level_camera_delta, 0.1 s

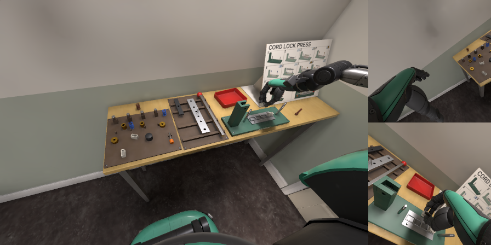R 364 366 429, 0 100 0, -27 0 96, 7, tips 15 35 124, 24 58 125, 6 57 126, -10 42 56, -22 42 51. L -421 111 83, 0 100 0, 31 0 -95, 96, tips 15 12 123, 21 -106 124, 4 -106 125, -13 -107 122, -28 -104 102. Base. Head -18 42. Camera 481, 4 77 64, 100 -5 0

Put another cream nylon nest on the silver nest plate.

R538530507500499500493t501511496i499495498m500494497r500500500l500500500 L500500500 B500500500
